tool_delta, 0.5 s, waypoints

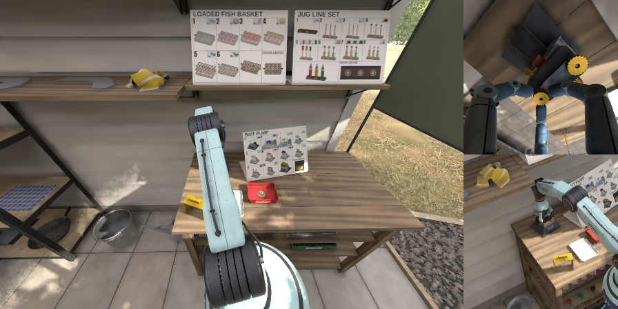R -125 596 773, 0 100 0, 40 0 -92, 28, tips 0 -22 132, 20 10 132, -19 12 132. Base. Head -90 38. Camera 718, 0 61 79, 100 0 0

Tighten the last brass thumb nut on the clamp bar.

R500500500500499385501t500499501i500501500m500500500 B500500500
